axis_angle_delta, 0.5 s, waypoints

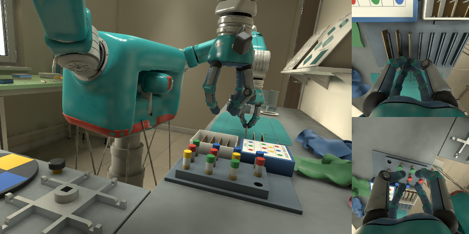R 415 -248 186, 0 0 -100, -92 39 0, 31, tips 0 -22 123, 22 0 123, 0 22 123, -22 0 123. L 420 113 82, 0 1 -100, -61 -79 -1, 0, tips 0 6 123, 8 0 122, 0 -7 123, -7 0 123. Base. Camera 508 -655 250, -42 88 -22, 89 44 8

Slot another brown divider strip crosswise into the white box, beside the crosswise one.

right position: 0.0 0.0 0.0; gripper: 3.1; thumb: 0.0 0.0 0.0; index: -0.1 0.0 -0.1; middle: 0.0 0.0 -0.1; ring: 0.1 0.0 -0.1
left position: -2.4 -6.1 3.0; rotation: 0.01 -0.01 1.00 28.7; thumb: 0.0 -1.4 -0.9; index: -1.7 0.0 -1.0; middle: 0.0 1.8 -1.3; ring: 1.9 0.0 -1.3
base: 0.0 0.0 0.0
